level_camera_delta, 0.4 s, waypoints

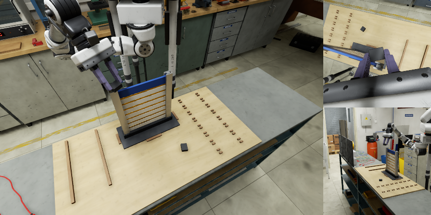R -159 329 392, 41 87 -29, -58 0 -81, 33. Base. Camera 695, -1 75 66, 100 2 0

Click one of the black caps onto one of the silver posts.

R486499519498536499467
